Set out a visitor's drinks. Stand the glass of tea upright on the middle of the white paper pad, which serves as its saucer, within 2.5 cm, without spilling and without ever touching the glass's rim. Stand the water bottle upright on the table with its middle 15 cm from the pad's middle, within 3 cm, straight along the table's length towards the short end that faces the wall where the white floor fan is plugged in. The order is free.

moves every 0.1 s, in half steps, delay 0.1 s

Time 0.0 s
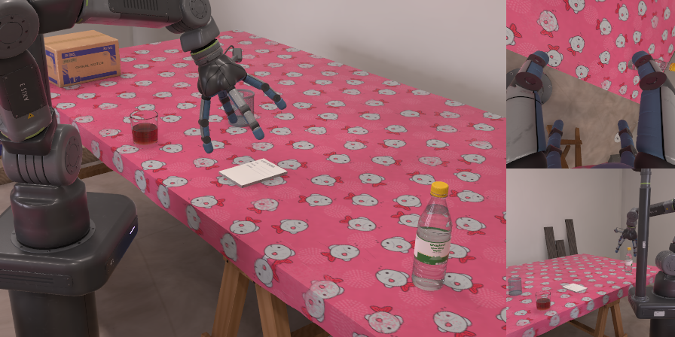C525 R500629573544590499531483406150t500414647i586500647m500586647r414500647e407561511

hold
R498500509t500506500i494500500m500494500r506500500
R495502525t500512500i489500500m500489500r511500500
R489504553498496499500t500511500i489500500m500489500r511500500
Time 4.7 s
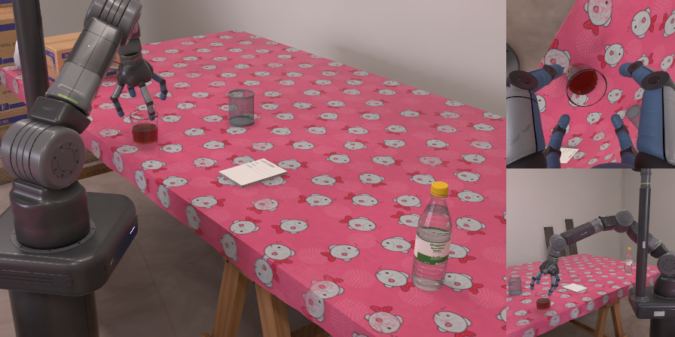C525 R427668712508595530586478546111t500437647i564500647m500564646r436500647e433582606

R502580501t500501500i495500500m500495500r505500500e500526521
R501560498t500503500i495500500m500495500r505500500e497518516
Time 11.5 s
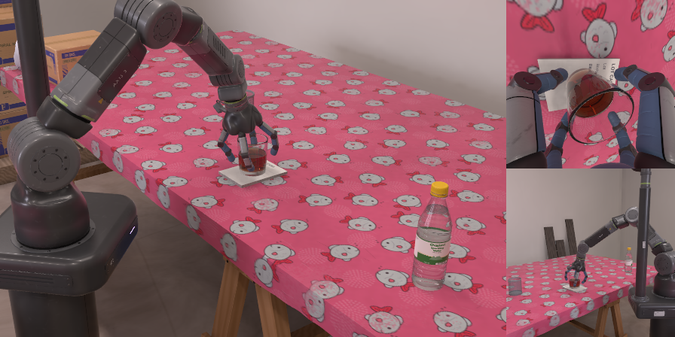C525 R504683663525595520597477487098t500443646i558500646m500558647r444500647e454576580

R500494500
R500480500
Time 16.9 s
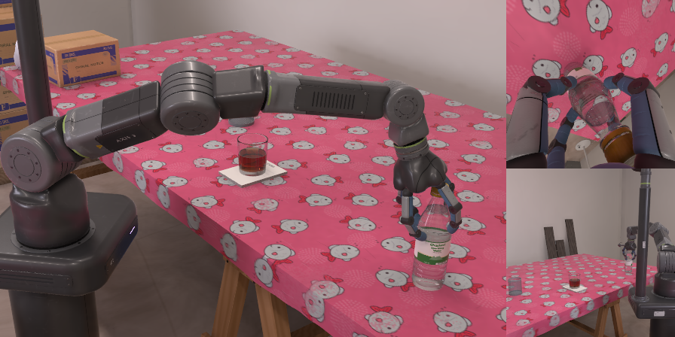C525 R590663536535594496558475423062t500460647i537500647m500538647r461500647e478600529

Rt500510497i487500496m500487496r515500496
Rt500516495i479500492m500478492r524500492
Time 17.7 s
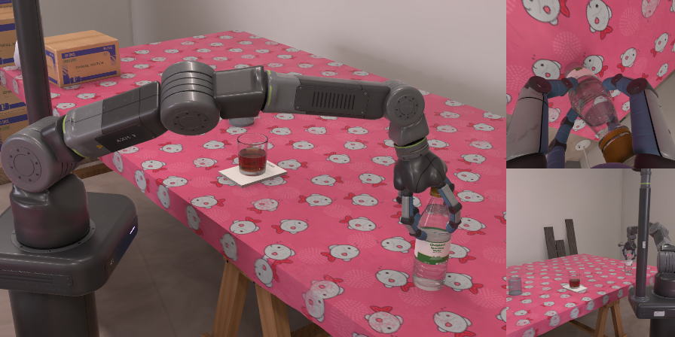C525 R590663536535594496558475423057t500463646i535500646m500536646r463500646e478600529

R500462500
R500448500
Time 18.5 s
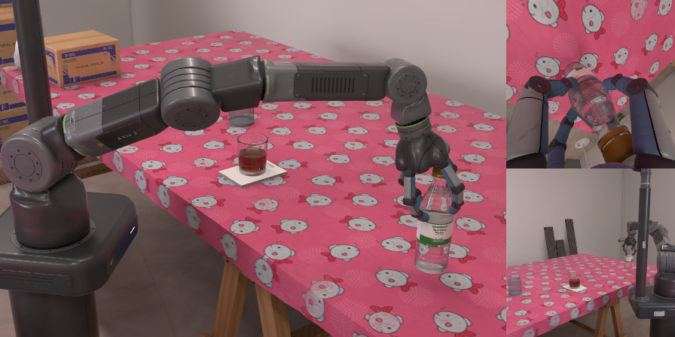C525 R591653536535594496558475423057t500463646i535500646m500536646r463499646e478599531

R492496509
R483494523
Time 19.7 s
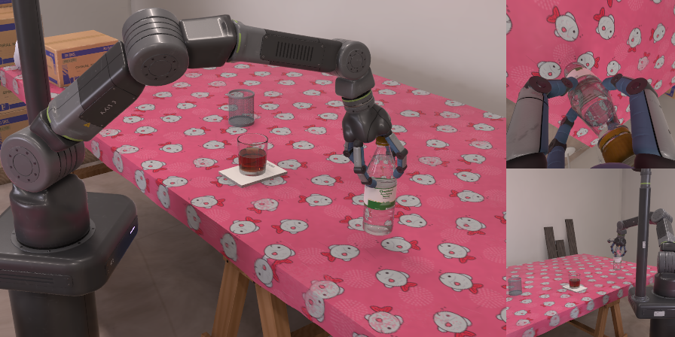C525 R568651571535594505575475438057t500463646i535500646m500536646r463500646e463578532

R424494614500468500500
R424494611500468500500t500516494m502478492
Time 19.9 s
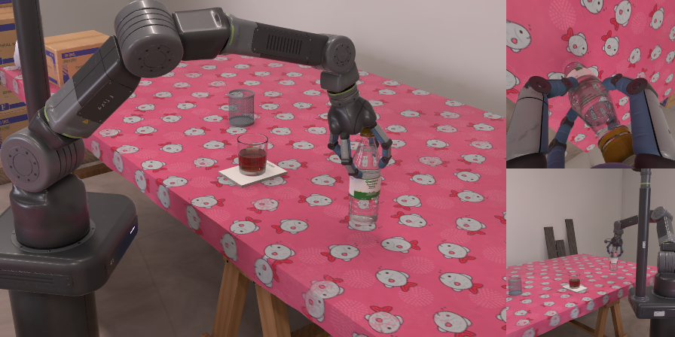C525 R562650580534594508580475446057t500463646i535500646m500536646r463500646e460575534

R425496612500468500500
R425496612500468500500
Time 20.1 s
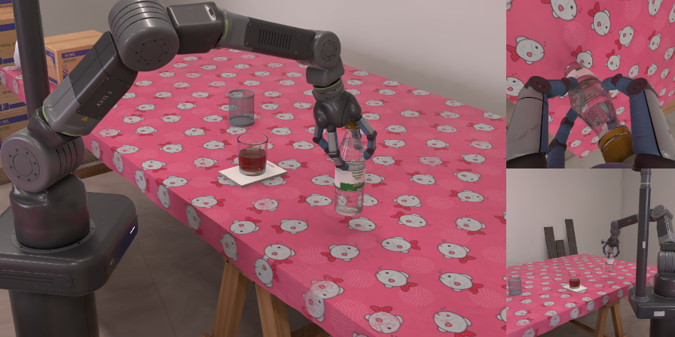C525 R555650590534594511585475454057t500463646i535500646m500536646r463500646e458573535

R425498612502468501500e489486528
R424498614502468501500
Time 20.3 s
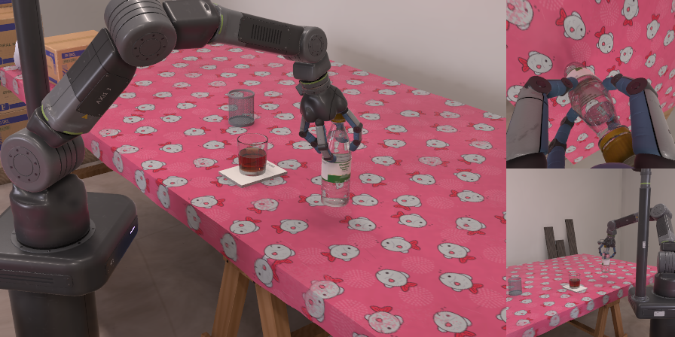C525 R549650600533594514589475462057t500463646i535500646m500536646r463500646e457571537

R425500612500472500500
R425506612500474500500
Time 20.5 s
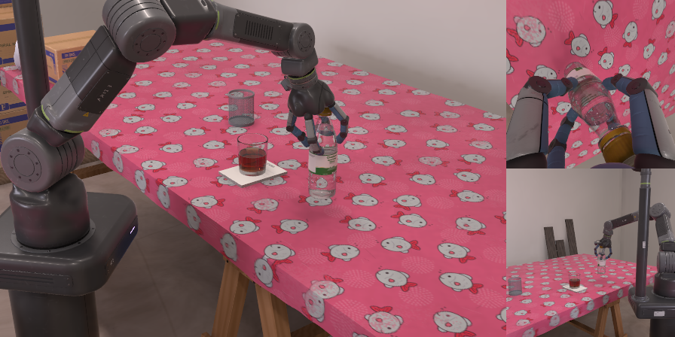C525 R542650610531594517592475471057t500463646i535500646m500536646r463500646e456570540

R432520602500480500500
R442534587502486501500
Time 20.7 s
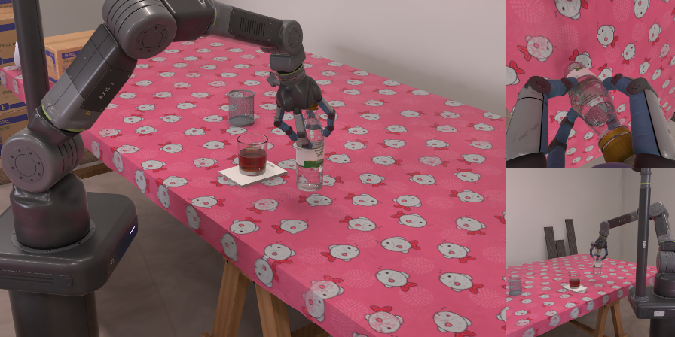C525 R536651620530594519594475478057t500463646i535500646m500536646r463500646e456570543

R458550562502492501500
R475556536
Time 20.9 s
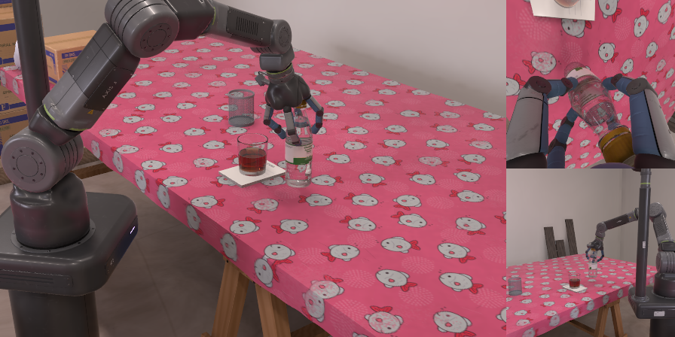C525 R530653628528594521595475483057t500463646i535500646m500536646r463500646e457570546

R490550515
R496534505
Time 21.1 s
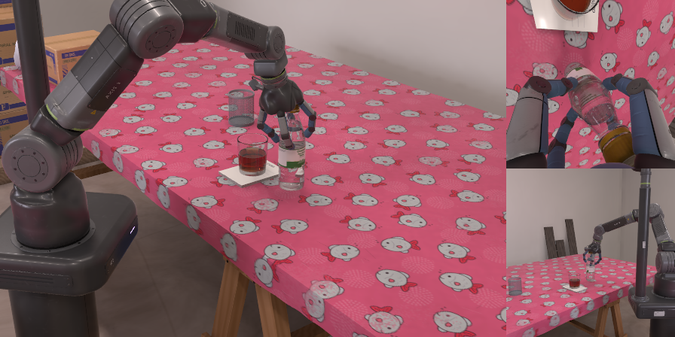C525 R527658632528594521596475484057t500463646i535500646m500536646r463500646e459572548

R499518502
hold
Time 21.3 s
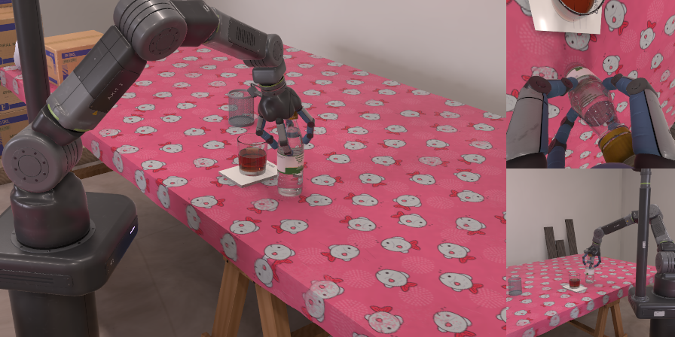C525 R527662633528594522596475484057t500463646i535500646m500536646r463500646e460573549

hold
hold
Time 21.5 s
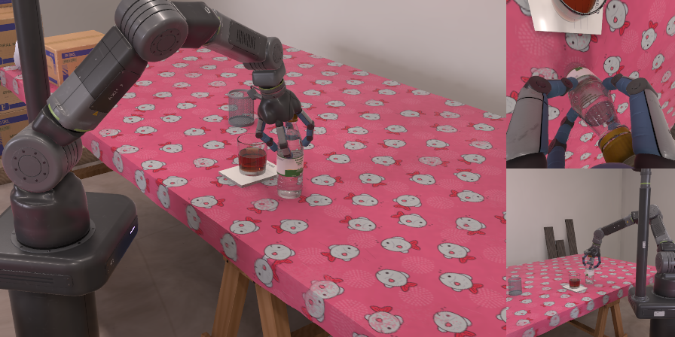C525 R527663633528594522596475484057t500463646i535500646m500536646r463500646e460573549

R500500500t500512496i482501494m501483495r519501494
R500502500t500504499i494500499m500494499r507500499
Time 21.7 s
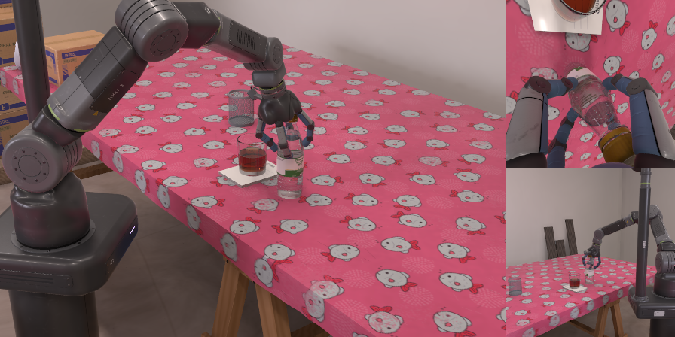C525 R527663633528594522596475484057t500463646i535500646m500536646r463500646e460573549

Rt500499500i501500500m500501500r499500500
Ri501500500r499500500
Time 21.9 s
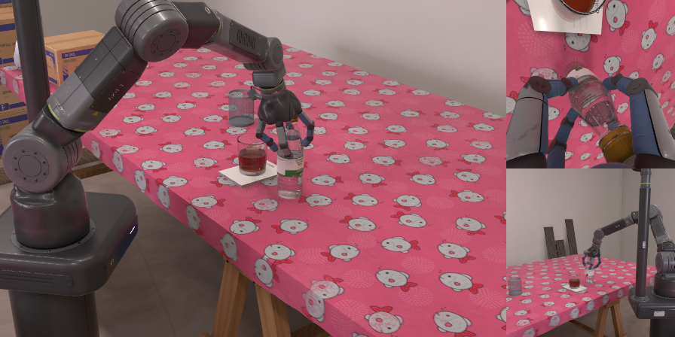C525 R527663633528594522596475484057t500463646i536500647m500536646r462500647e460573549

Rt500498500i501500500m500501500r498500500
Rt500498500i501500500m500501500r498500500
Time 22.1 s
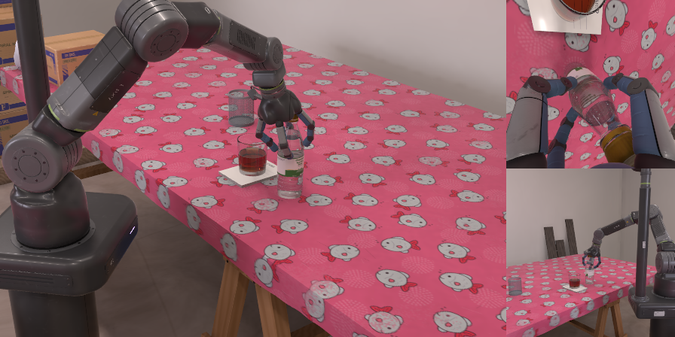C525 R527663633528594522596475484060t500462646i537500647m500538647r461500647e460573549

Rt500494500i507500500m500506500r494500500
Rt500489500i514499499m499513499r489500499
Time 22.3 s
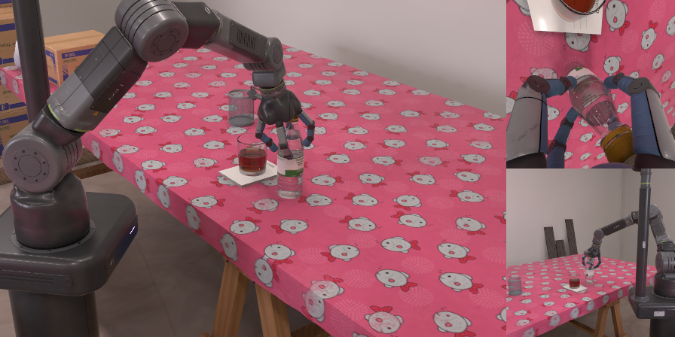C525 R527663633528594522596475484062t500461646i538500647m501539647r460500647e460573549

Rt500485500i518500499m499518499r485500499
R500496500t500482501i518500500m500518500r483500500
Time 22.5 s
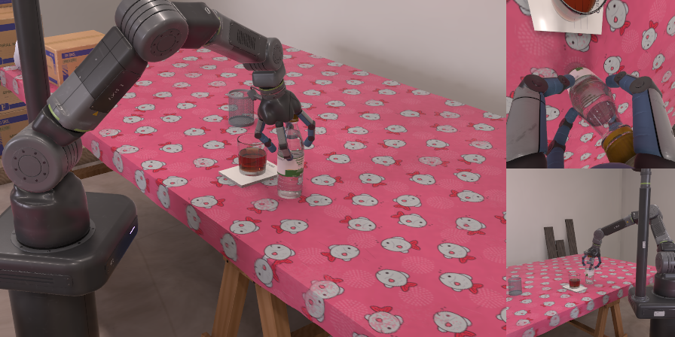C525 R527663633528594522596475484072t500456646i543500647m500543647r456500647e460573549

R500482500t500482500i518500500m500518500r482500500
R500460500t500484500i516500500m500516500r483500500
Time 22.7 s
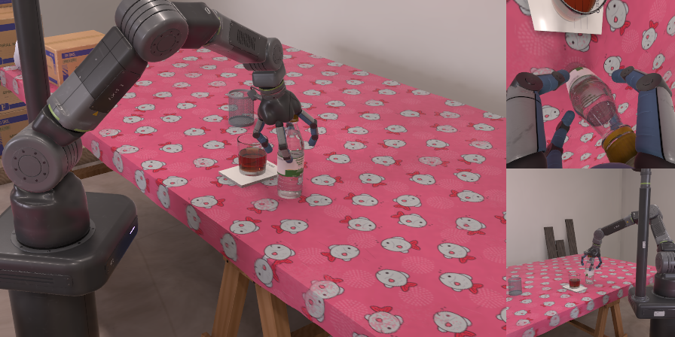C525 R527663633528594522596475484094t500445647i555500647m500555646r446500646e460573549

R501430498t500491500r489500500e476480498
R500404500t500496500
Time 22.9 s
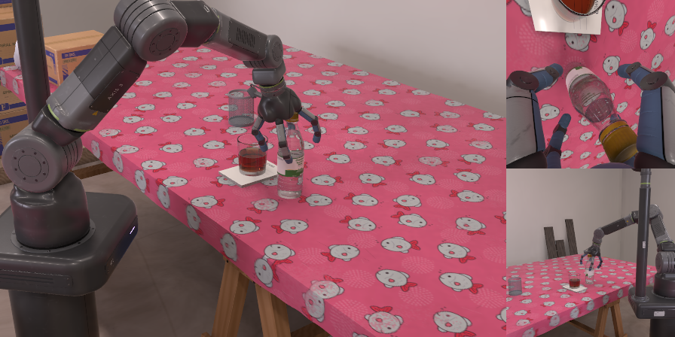C525 R527661633528594522596475484115t500434647i565500647m500565647r435500647e460572548

R500386500i502500500m500502500
R500376497
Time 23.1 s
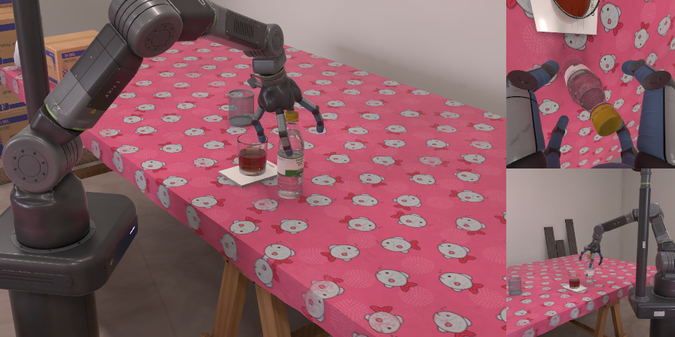C525 R527653633528594522596475484124t500430647i570500647m500570646r430500647e457570548

R499372492
R497378479
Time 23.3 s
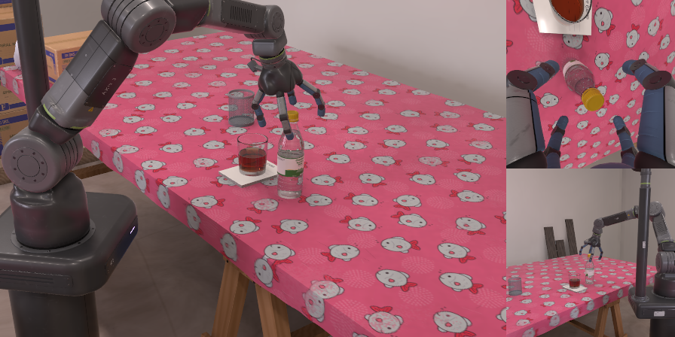C525 R527643632528594522596475484125t500430647i571500647m500571646r430500647e454568548

R496396455e474484465
R495420438e482492448
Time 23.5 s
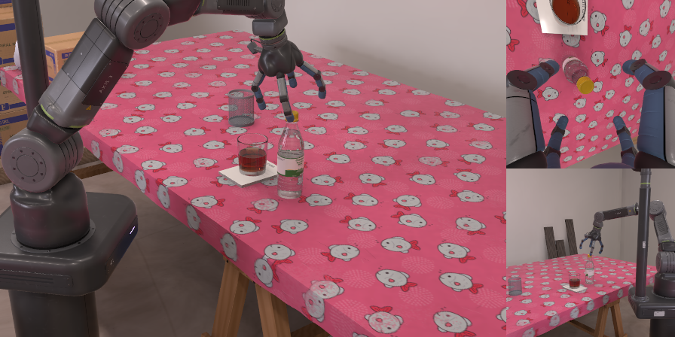C525 R527632631528594522596475484125t500430647i571500647m500571646r430500647e452566547

R495448435e484494447
R495468451
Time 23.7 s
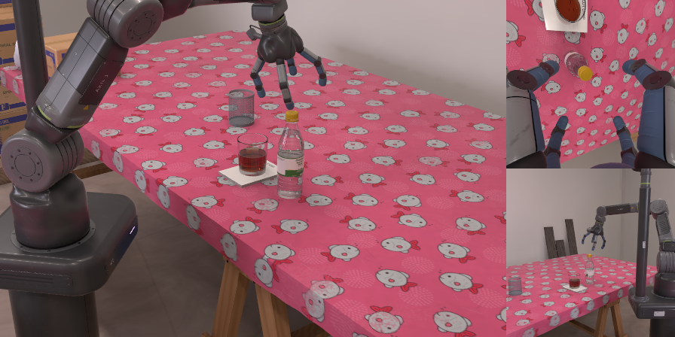C525 R526624626528594522596475484125t500430647i571500647m500571646r430500647e450565543

R498486472
hold
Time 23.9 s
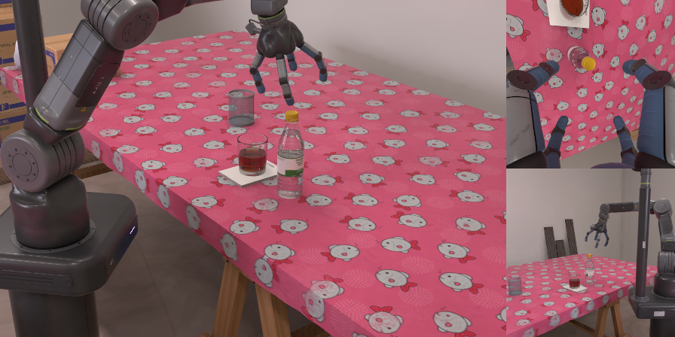C525 R526621621528594522596475484125t500430647i571500647m500571646r430500647e448565539

hold
hold
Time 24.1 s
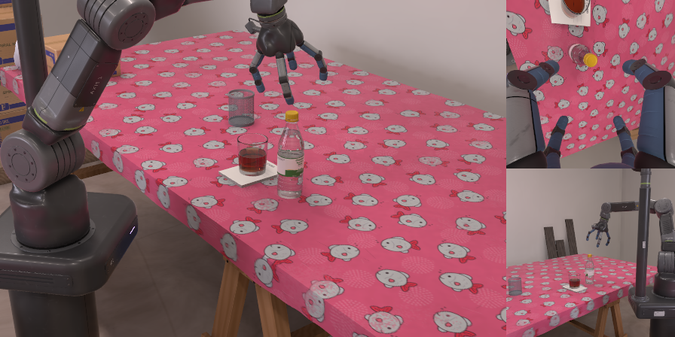C525 R526620620528594522596475484125t500430647i571500647m500571646r430500647e448564538

hold
hold
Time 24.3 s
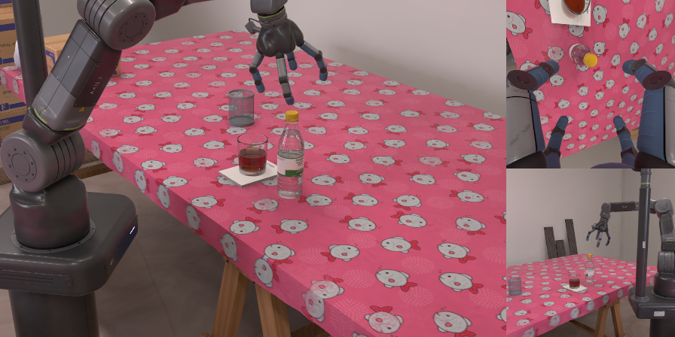C525 R526620620528594522596475484125t500430647i571500647m500571646r430500647e448565538

hold
hold
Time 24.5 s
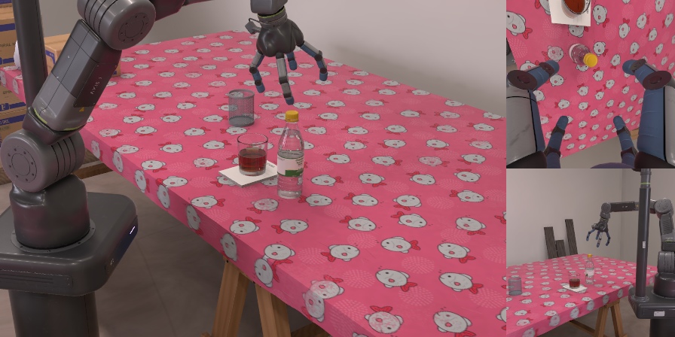C525 R526620620528594522596475484125t500430647i571500647m500571646r430500647e448565538

hold
hold
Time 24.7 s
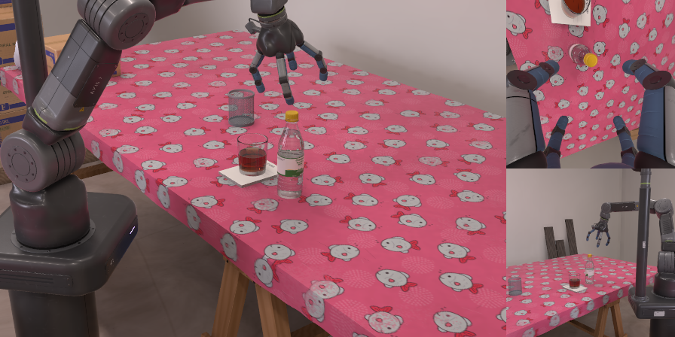C525 R526620620528594522596475484125t500430647i571500647m500571646r430500647e448565538

hold
hold
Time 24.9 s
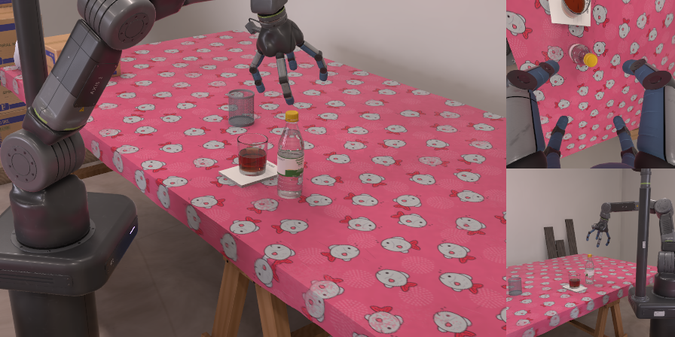C525 R526620620528594522596475484125t500430647i571500647m500571646r430500647e448565538

done
